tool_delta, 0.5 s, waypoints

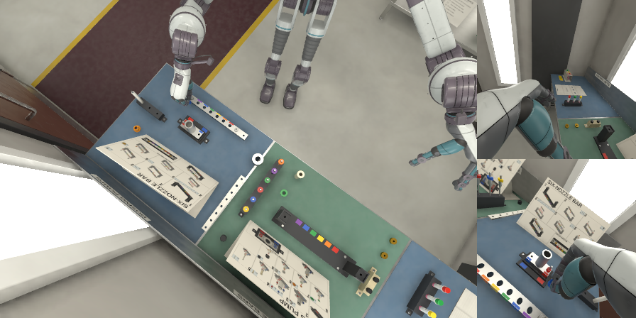R -233 1019 453, 0 100 1, -46 0 -89, 0, tips 21 47 153, 25 70 155, 9 56 78. L 602 776 100, -31 77 -56, -87 1 49, 119, tips 21 14 152, 30 -130 154, 6 -130 154. Base. Camera 2014, -1 98 18, 100 1 0

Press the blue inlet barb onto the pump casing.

R580562524500501475500t501509497i502491497m500500500 L500500500500500500500t500500500i500500500m500500500
